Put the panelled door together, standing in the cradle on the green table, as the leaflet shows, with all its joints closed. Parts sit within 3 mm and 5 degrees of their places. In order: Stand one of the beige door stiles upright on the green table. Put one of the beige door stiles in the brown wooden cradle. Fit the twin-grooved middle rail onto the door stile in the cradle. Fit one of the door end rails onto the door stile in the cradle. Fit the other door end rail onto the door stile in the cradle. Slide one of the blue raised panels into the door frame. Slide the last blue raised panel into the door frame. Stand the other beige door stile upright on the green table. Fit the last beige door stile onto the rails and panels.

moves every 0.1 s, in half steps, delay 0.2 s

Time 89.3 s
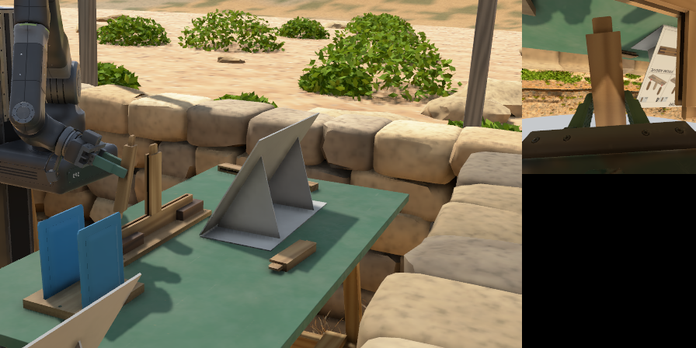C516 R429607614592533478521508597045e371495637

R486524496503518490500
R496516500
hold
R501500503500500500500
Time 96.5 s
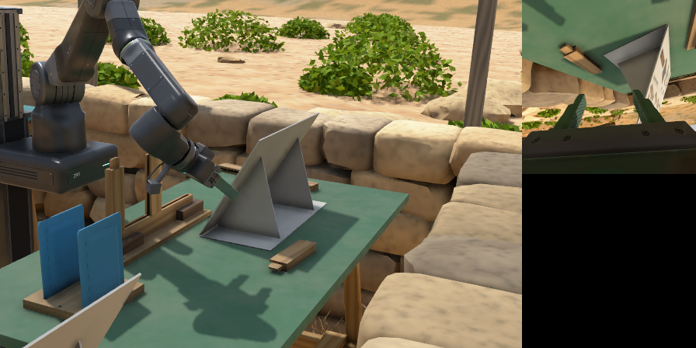C516 R490616606556564553435494576072e424520638

R592568513494476499500
R587564518495476497500
R579558520495476497500
R558542519495480497500
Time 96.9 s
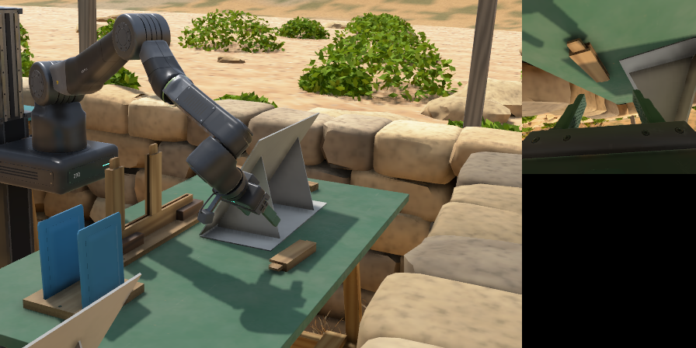C516 R511631609545567559422496563072e440544638

R537526516495484497500
R516510509
R504502505
R499498502501500498500
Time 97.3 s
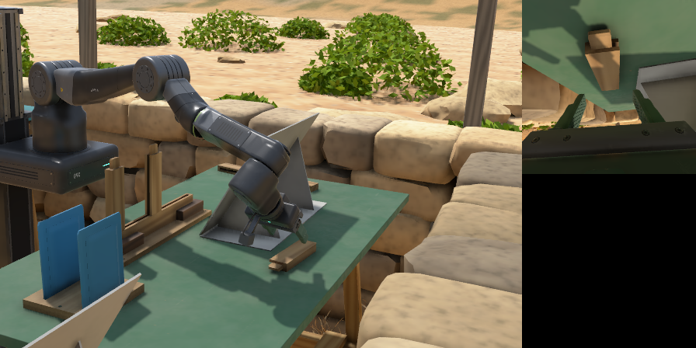C516 R523640612537569563414499551072e446559640

hold
hold
R501512510
R505528519
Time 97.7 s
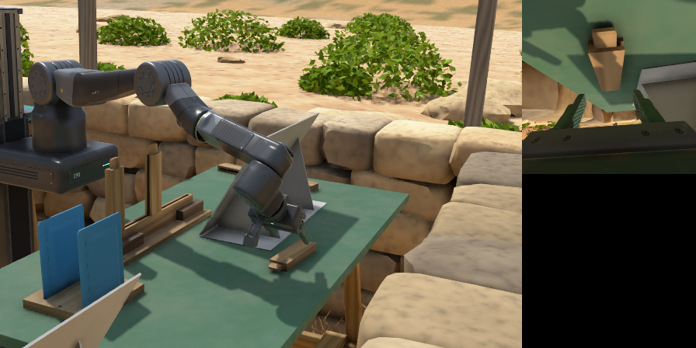C516 R523640612537568563414500551072e446560640

R509542524
R508546523
R504542516
R502532508
